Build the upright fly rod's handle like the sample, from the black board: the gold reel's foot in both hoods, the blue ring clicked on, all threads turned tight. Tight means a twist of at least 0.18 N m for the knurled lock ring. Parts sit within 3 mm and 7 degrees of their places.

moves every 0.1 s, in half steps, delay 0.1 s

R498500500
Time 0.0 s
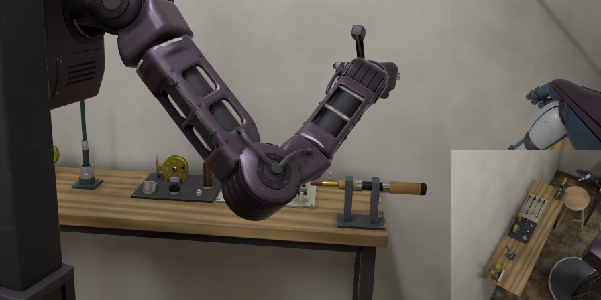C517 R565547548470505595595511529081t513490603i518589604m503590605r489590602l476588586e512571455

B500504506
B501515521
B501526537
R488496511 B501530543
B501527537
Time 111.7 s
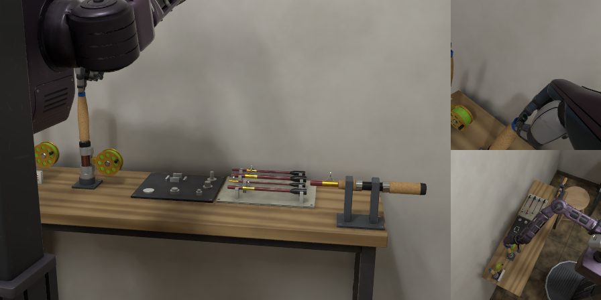C517 R414574631479597512508490599000t513532603i514549605m505538553r492535548l482535543e474509567

R500504498t500497500i501503500
R497496497t500495500i500505500
R497490497t499480502i499519500m500499504r500500503l500500501
R501488496t499467502i499531499m500499506r500500503
R514486497t500467501i499533498m500499506r500499503l501499504
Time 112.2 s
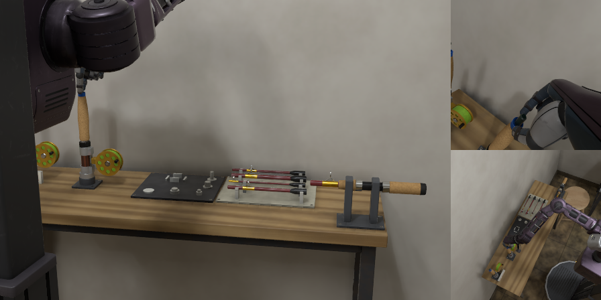C517 R415573631480597510508492599016t513520604i514562606m505537555r492533550l482534544e474508567

R529484493t500476499m500500505r500501503e526482488
R551484482500498508500t500488498i499509498r500501503e556482477
R567488468497496515500m500500502r500501503
R577498451493492524500l500500502
R579508441493490530500m500500501
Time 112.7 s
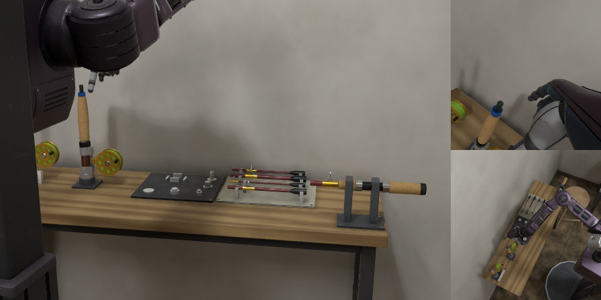C517 R426569626473596509507493600060t513490603i513589604m505537562r492534555l482533548e485505562

R574512436492490535500t500499500e611526431
R566512440493490532500e591520432
R551510453493492524500
R534508468495496515500
R515504484498498509500
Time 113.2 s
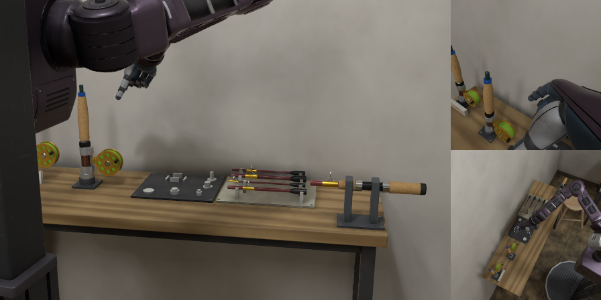C517 R443572612449586501500499600061t513489603i513589604m505537562r492534555l482533550e510510547

hold
R498500498
R498500498
hold
hold
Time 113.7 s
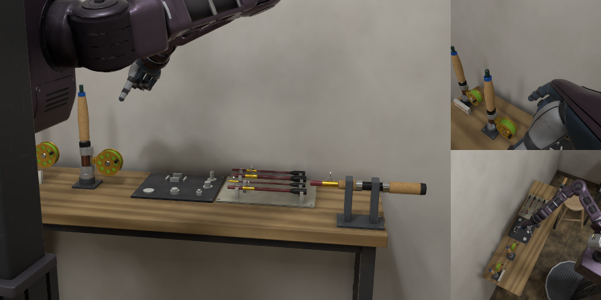C517 R444572611447585500499500600061t513489603i513589604m505537562r492534555l482533550e513511544

hold
hold
hold
hold
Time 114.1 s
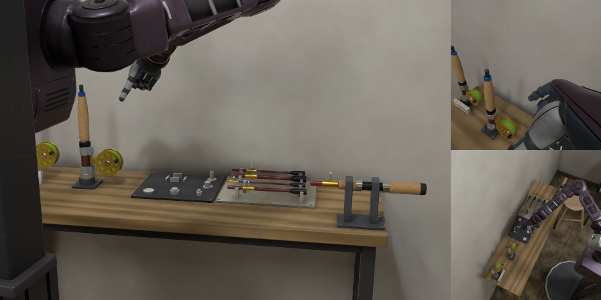C517 R444572611447585500499500600061t513489603i513589604m505537562r492534555l482533550e513511544

hold
hold
hold
hold
hold
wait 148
done
